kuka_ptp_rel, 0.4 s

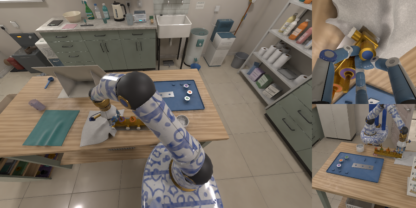R joints -50 38 1 94 -1 49 47, 371 393 941, 0 1 -100, 100 9 0, 13, tips 0 -17 145, -11 10 131, -11 -4 141. Torso joints 573. Base. Head -4 54. Camera 13 145 1588, 59 -4 -81, -7 -100 0

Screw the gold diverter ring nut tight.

PTP_REL {A1 -0.03, A2 0.02, A3 0.01, A4 -0.10, A5 -0.27, A6 0.22, A7 -0.40}
GRIP(14.6)
SET_thumb({thumb_x 0.0, thumb_y -4.0, thumb_z 0.2})
SET_index({index_x 5.1, index_y 1.9, index_z 2.0})
SET_middle({middle_x -4.6, middle_y 3.7, middle_z 1.3})
